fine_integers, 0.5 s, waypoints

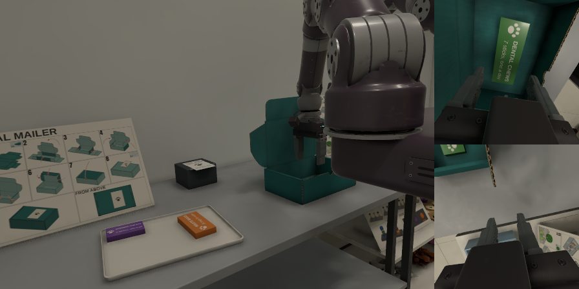R 536 -351 1004, 15 14 -98, 99 1 15, 35. L 442 -107 904, 1 -1 -100, -100 -2 -1, 74. Base. Camera -197 602 1153, 85 -49 -20, -51 -86 -7
53597,-35121,100416,21775,22333,3194,3496,44180,-10707,90381,22458,-21967,158,7441,0,0,0

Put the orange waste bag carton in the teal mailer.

53625,-35062,100426,21770,22325,3193,3496,42390,8255,92651,25965,-17736,40,7441,-5,-2,-2
